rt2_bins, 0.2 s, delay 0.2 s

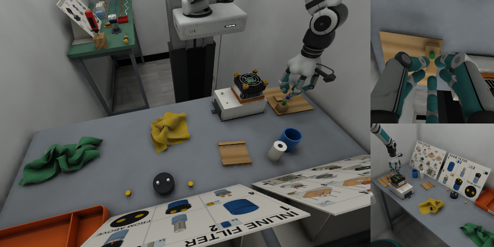R 534 263 122, 0 0 -100, -73 -68 0, 26, tips 0 -21 147, 20 -7 146, 12 17 147, -12 17 146, -20 -7 146. Base. Camera 979 -234 578, -64 9 -76, 20 98 -6

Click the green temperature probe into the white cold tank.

0 128 128 121 128 128 128 213 128 128 128 128 128 128 128 128 128 128 128 128 128 128 128 128 128 128
